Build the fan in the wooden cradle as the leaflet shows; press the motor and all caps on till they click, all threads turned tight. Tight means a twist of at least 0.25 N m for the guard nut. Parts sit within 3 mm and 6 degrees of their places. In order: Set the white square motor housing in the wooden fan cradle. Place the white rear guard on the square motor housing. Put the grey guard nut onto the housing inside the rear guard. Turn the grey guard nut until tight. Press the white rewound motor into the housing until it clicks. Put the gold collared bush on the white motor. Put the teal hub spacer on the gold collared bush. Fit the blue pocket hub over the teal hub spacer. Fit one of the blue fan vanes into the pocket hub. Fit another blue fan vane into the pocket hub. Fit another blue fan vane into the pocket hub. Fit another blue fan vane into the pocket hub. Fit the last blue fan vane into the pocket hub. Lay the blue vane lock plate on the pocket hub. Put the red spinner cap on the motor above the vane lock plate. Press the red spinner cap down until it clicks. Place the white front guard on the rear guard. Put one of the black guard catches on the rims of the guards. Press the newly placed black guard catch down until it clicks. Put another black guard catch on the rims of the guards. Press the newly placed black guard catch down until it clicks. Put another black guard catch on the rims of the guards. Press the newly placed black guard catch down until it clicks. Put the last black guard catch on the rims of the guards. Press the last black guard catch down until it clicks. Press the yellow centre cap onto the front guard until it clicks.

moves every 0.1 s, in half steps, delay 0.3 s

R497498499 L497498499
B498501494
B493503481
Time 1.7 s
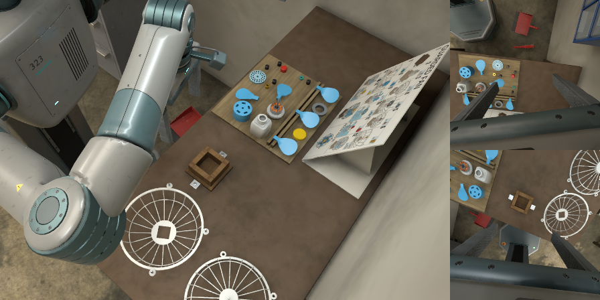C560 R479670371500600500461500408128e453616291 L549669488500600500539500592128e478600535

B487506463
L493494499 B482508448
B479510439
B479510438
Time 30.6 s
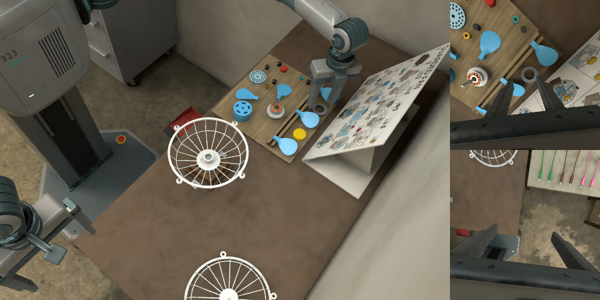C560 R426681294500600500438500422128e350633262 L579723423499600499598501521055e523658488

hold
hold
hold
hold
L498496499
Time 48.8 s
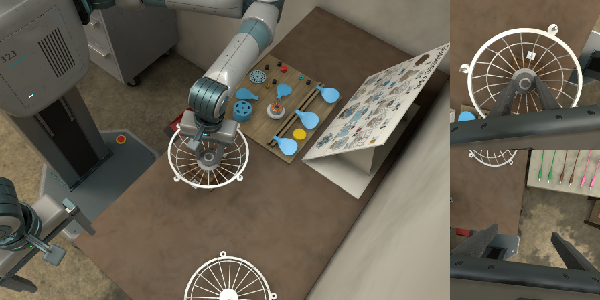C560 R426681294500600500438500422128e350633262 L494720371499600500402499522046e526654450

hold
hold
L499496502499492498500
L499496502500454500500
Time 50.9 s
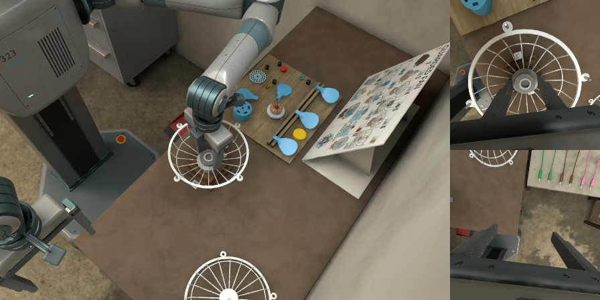C560 R426681294500600500438500422128e350633262 L494720371501600499573499432058e526655450

L499496502500350500500
L499500502500350500500e499502496
L499500502500350500500
L499500502500350500500
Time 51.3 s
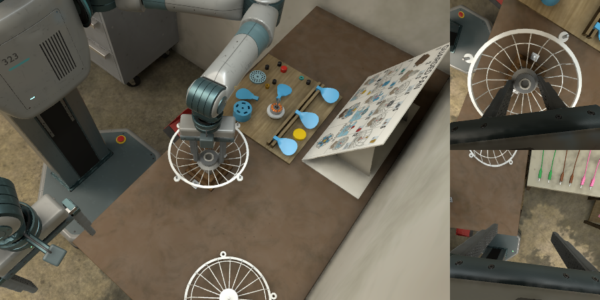C560 R426681294500600500438500422128e350634262 L494720371501600500598499517058e526655449

L499500502500350500500
L499498502500350500500e500504500
L498498501498350501500
L498498501498350501500
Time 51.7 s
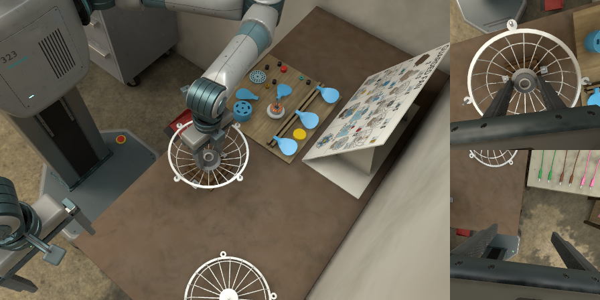C560 R426681294500600500438500422128e350633262 L494720371501600501563499578058e526655449

L498498501500352500500e500504500
L499498502500358500500
L499498502500396500500
L499498502500440500479
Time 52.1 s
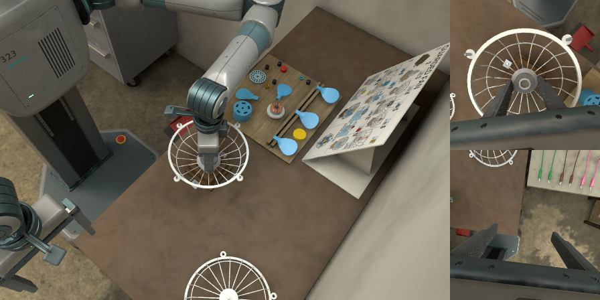C560 R426681294500600500438500422128e350633262 L494720371500600501476499597058e526656449

hold
hold
hold
L498498501500506500500
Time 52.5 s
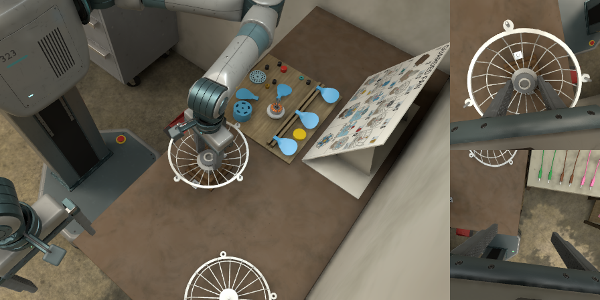C560 R426681294500600500438500422128e350633262 L494720371499600501429499571047e526657449

L498498501500546500500
L499498502500590500500e501494498
L499498502498624501500
L499498502498640501500
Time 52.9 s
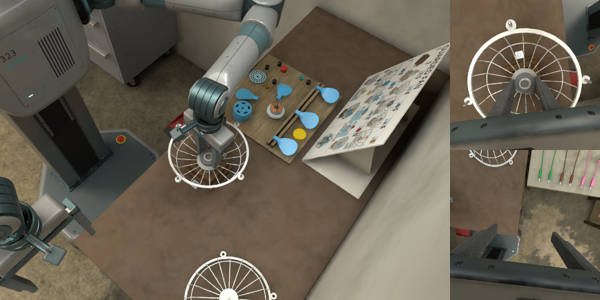C560 R426681294500600500438500422128e350633262 L494720371499600501428499570046e526657449

L499498502500646500500
L499500502500650500500e499498496
L499500502500650500500
L499500502500650500500
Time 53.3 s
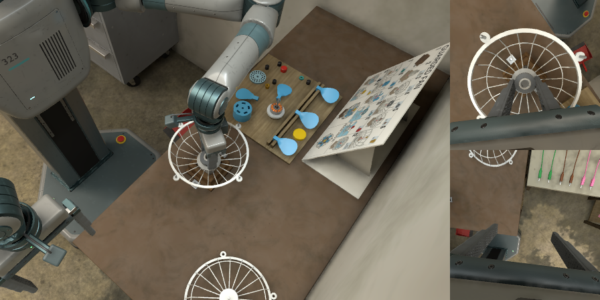C560 R426681294500600500438500422128e350634262 L494720371500600501476499597046e526656449

L499500502500650500500
L499500502500650500500
L499500502501650502500e499498498
L499500502501650502500
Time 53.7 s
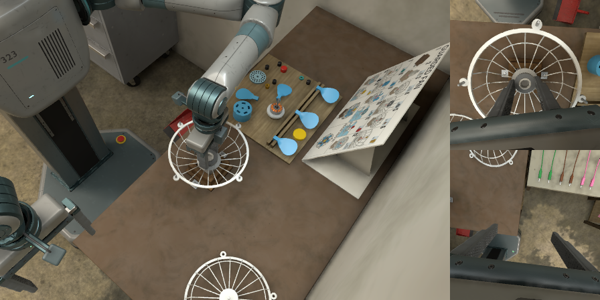C560 R426681294500600500438500422128e350633262 L494720371501600501562499578046e526656449

L499500502501650502500
L499500502500650500500
L499500502500650500500
L499500502500650500500e499498498
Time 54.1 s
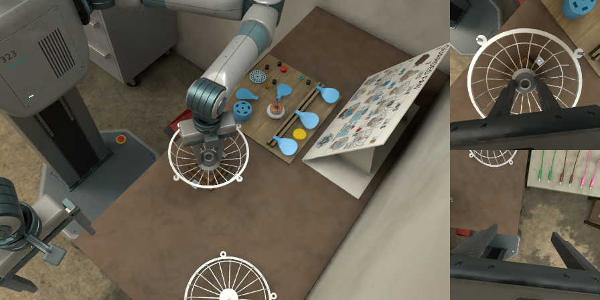C560 R426681294500600500438500422128e350633262 L494720371501600500598499518046e526655449

L499500502500650500500
L499500502500650500500
L499498502500650500500
L499498502502650499500e501496498
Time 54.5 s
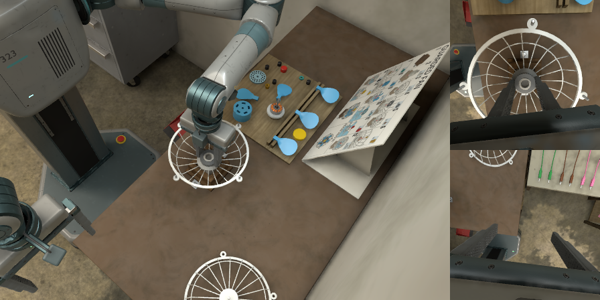C560 R426681294500600500438500422128e350633262 L494720371501600499574499432046e526655450

Re502504499 L499498502502650499500
L499498502502650499500
L499498502502650499500
L499500502500650500500
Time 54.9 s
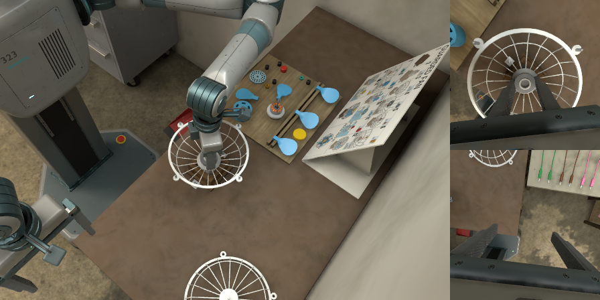C560 R426681294500600500438500422128e350634262 L494720371500600499501499400046e526654450

L499500502500650500500
L499500502500650500500
L499500502500650500500
L499500502500642500500
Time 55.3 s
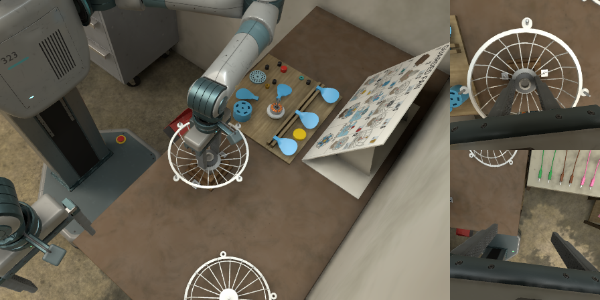C560 R426681294500600500438500422128e350634262 L494720371500600499428499431046e526654450

L499500502500604500500e498498494
Re502502499 L499498502500560500500
Le499498496
Re504506501
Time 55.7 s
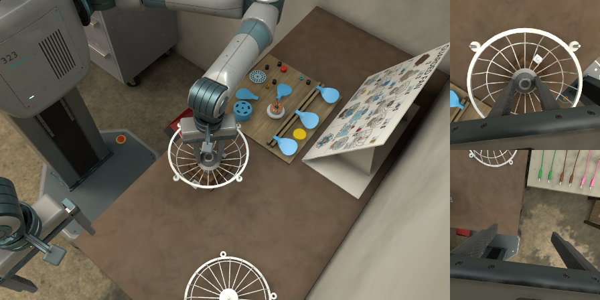C560 R426681294500600500438500422128e350634262 L494720371499600500400499494046e526655450

Le499498498
hold
hold
L499498502500500500512
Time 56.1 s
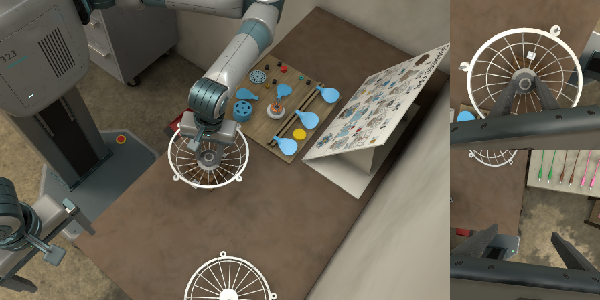C560 R426681294500600500438500422128e350633262 L494720371499600500402499521046e526655450

hold
hold
hold
L501498502500492500500
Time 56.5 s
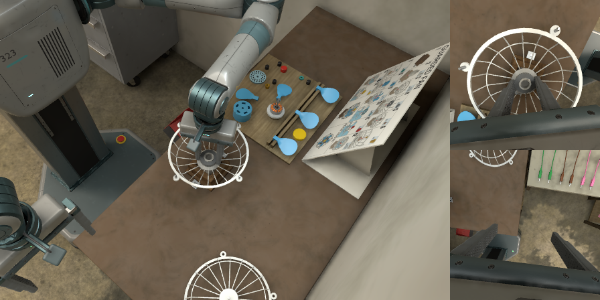C560 R426681294500600500438500422128e350633262 L494720371499600500402499521058e526654450

L499498502500454500500
L499498502500410500500
L499498502500376500500
L498498501499360498500
L500498500499354498500e499504496
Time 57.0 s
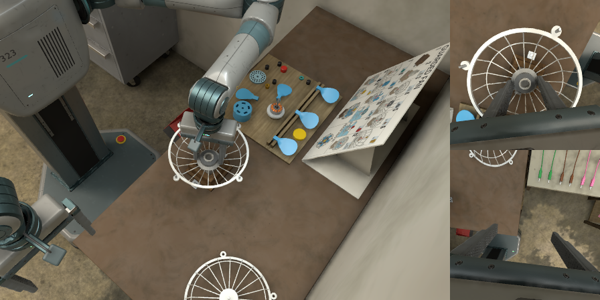C560 R426681294500600500438500422128e350633262 L494720371499600500401499515058e526654450

L498498501500352500500
L501498502500350500500
L501500502500350500500e499504496
L501500502500350500500
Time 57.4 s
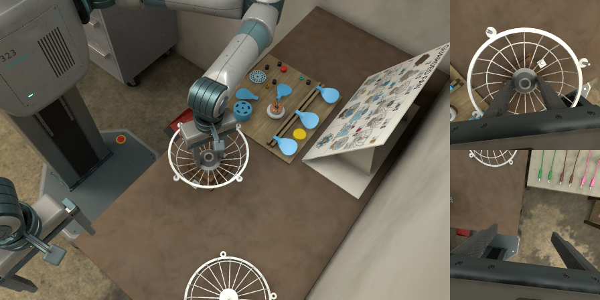C560 R426681294500600500438500422128e350632262 L494720371500600500421499439058e526655450

L499498502500350500500
L499498502500350500500e499504496
L499498502500350500500
L499498502500350500500
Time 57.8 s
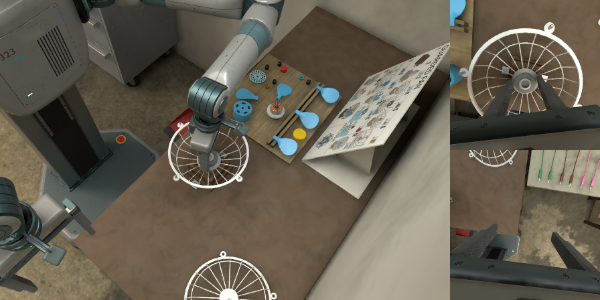C560 R426681294500600500438500422128e349632262 L494720371500600499491499400058e526656450

L499498502500352500500e500502494
L499498502500352500500
L499498502500350500500
L498496501500350500500
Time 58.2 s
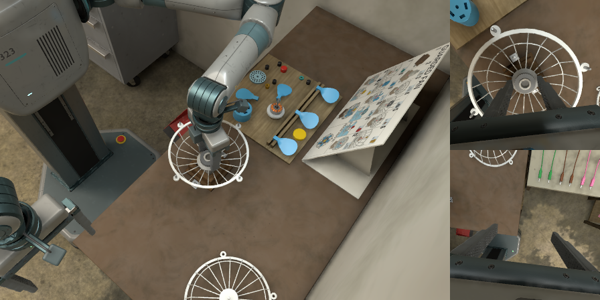C560 R426681294500600500438500422128e349632262 L494720371500600499566499425058e526657450

L498498501500350500500
L499500502500350500500
L501500502500350500500e499502498
L501498502500350500500
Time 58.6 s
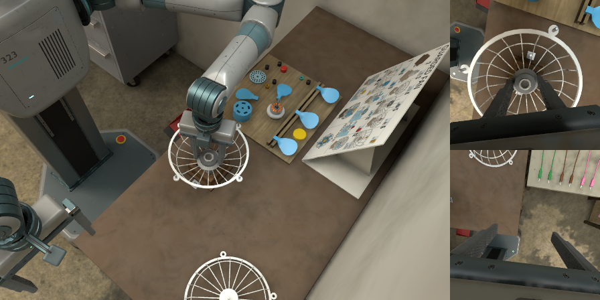C560 R426681294500600500438500422128e350633262 L494720371501600500600499497058e526657449

L499498502500350500500
L499500502500350500500
L499500502500352500500
L498498501500352500500
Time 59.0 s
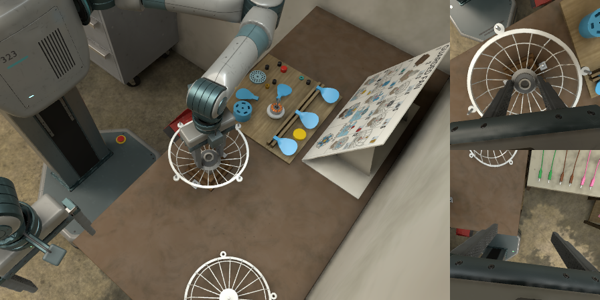C560 R426681294500600500438500422128e350633262 L494720371501600500570499571058e526657449

L498498501500350500500e500504500
L498498501500350500500
L499498502500358500500
L499498502500396500500
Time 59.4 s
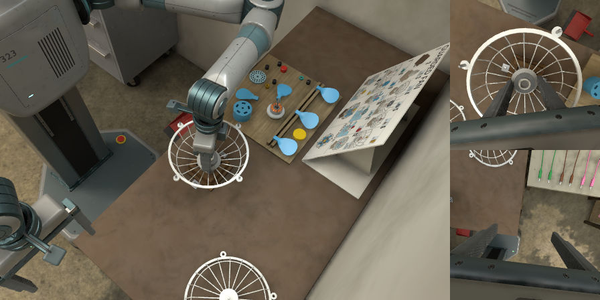C560 R426681294500600500438500422128e350633262 L494720371500600501497499600058e526659449

L499498502498440501480
hold
hold
L499498502500498500500
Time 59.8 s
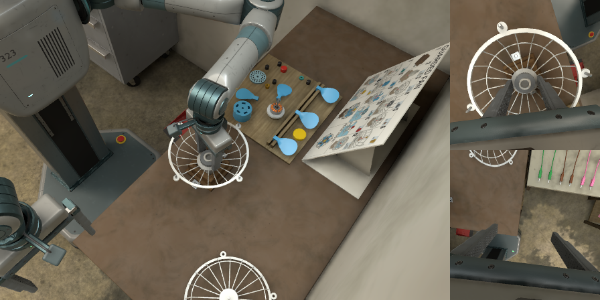C560 R426681294500600500438500422128e350633262 L494720371499600501433499574058e526659449

L499498502500506500500
L498498501500546500500
L499498502500590500500
L499500502500624500500e501490498
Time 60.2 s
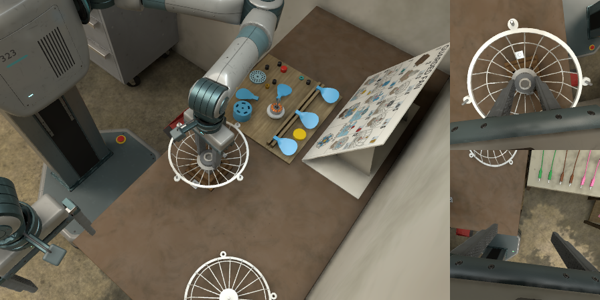C560 R426681294500600500438500422128e350633262 L494720371499600500428499570047e526660450

L499500502500640500500
L499500502500646500500
L499500502500650500500
L499500502500650500500
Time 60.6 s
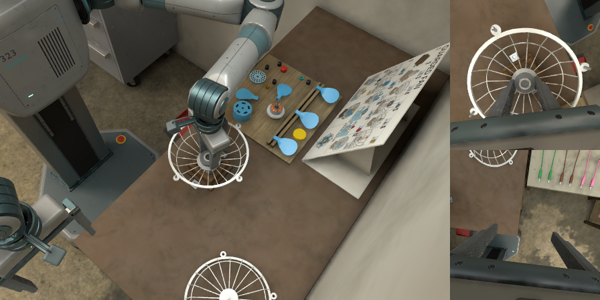C560 R426681294500600500438500422128e350633262 L494720371499600501458499591047e526659449

L499500502500650500500
L499500502500650500500e500496500
L499500502500650500500
L499500502500650500500
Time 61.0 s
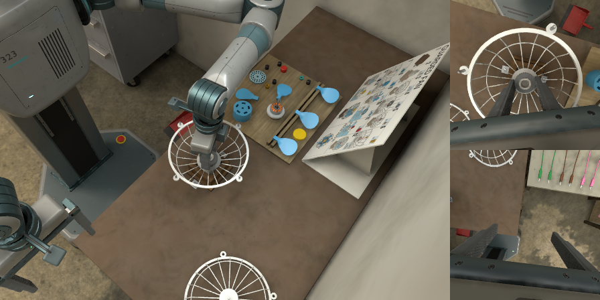C560 R426681294500600500438500422128e350633262 L494720371500600501545499589047e526658449

L499500502500650500500
L499500502500652500500
L499498502500656500500e499494498
L499498502500656500500
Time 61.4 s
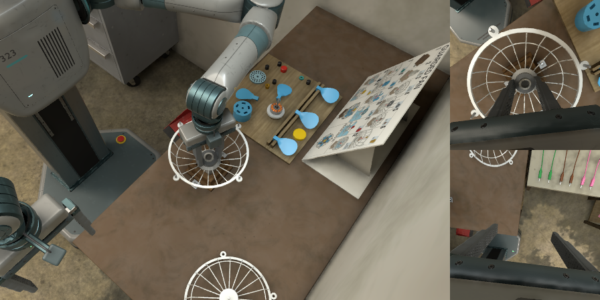C560 R426681294500600500438500422128e350633262 L494720371501600500592499538047e526657449

L499498502500658500500
L498498501500656500500
L498498501499656498500e502490499
L498498501500656500500
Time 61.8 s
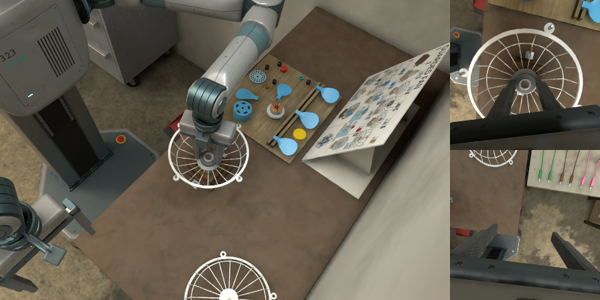C560 R426681294500600500438500422128e350633262 L494720371500600500588500452048e526657450

L499500502500658500500
L499498502500656500500
L499498502498656501500e499496502
L499498502498656501500
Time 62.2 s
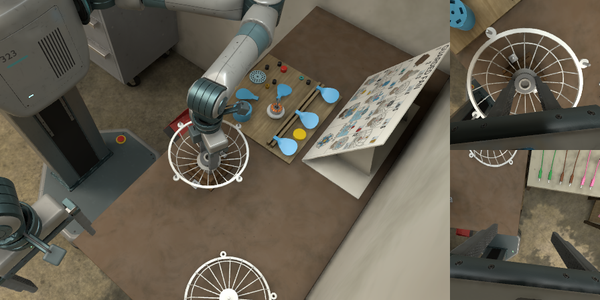C560 R426681294500600500438500422128e350634262 L494720371500600500525500403048e526656450

L499500502498658501500
L499500502498658501500
L499500502498656501500
L499500502500656500500
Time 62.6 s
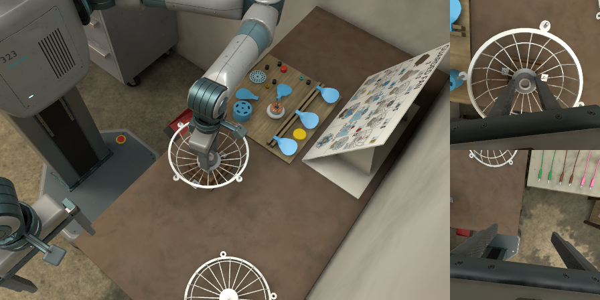C560 R426681294500600500438500422128e350633262 L494720371500600500455500411048e526655450

L499500502500650500500e501494496
L498500501500612500500
hold
L499498502500532500500
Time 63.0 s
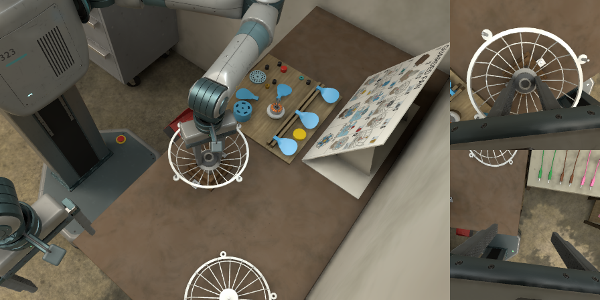C560 R426681294500600500438500422128e350633262 L494720371500600500402500482048e526655450

hold
hold
hold
L499498502500502500500
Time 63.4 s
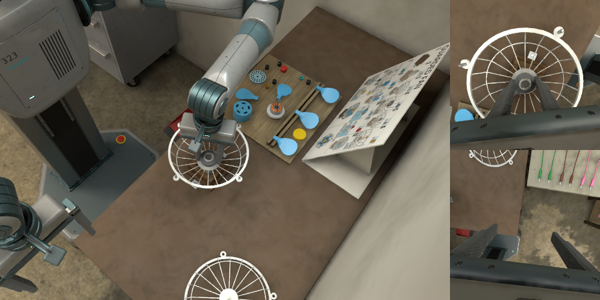C560 R426681294500600500438500422128e350634262 L494721371500600500402500518046e526654450

L499498502500498500500
L499498502500490500500
L498498501500482500500
L498498501500480500500
L498498501500482500500
hold
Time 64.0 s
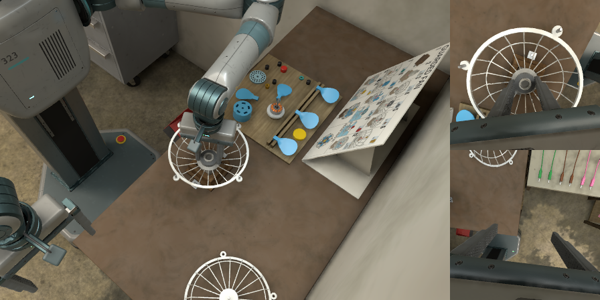C560 R426681294500600500438500422128e350634262 L494721371500600500401500516046e526654450

L499498502498494501510
hold
hold
L501498502500500500500
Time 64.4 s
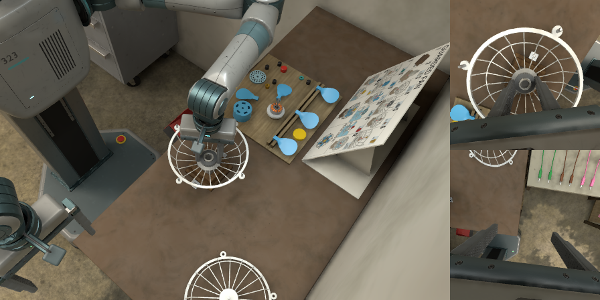C560 R426681294500600500438500422128e350634262 L494720371500600500400500508046e526654450

L501496502
L501484502
L501466502
L504432507500496500500
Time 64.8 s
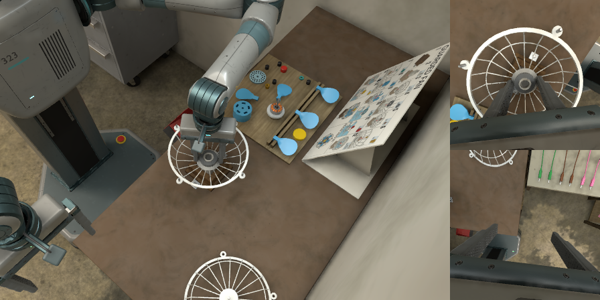C560 R426681294500600500438500422128e350634262 L494720371499600500400499507056e526654450

L513406515500486500500
L534400538500466500500
L558416560500444500500
L578440581500424500500e501464600
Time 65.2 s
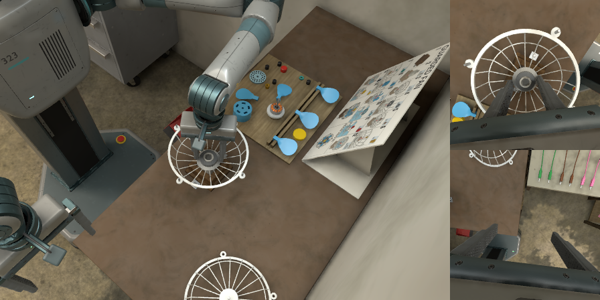C560 R426681294500600500438500422128e350634262 L494716371499600500400499507056e526652450

L593460595500412500492
L601478601502406499500
L602490605502402499500
L602504603502402499500
